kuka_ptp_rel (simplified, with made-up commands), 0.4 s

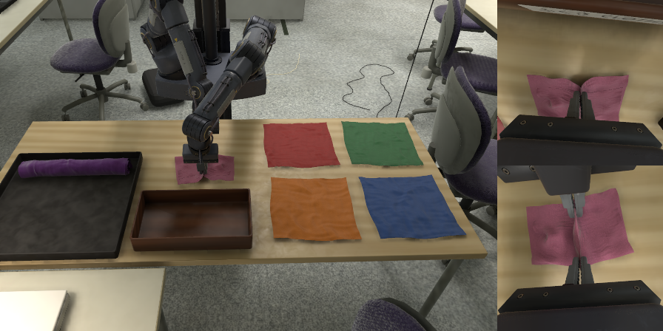R joints -34 57 -14 101 -40 21 62, 494 -17 30, 28 0 -96, 0 -100 0, 4. L joints -13 85 19 33 -34 85 -150, 593 -17 29, -23 0 -97, -1 -100 0, 3. Torso joints 472. Base. Camera 1567 88 927, -74 4 -67, 4 100 1

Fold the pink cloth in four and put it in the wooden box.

R: PTP_REL {A1 0.15, A2 -1.95, A3 0.97, A4 0.02, A5 0.65, A6 2.05, A7 -1.12}
R: GRIP(5.8)
L: PTP_REL {A1 -0.36, A2 -1.26, A3 0.13, A4 0.18, A5 0.27, A6 1.15, A7 0.12}
L: GRIP(2.2)
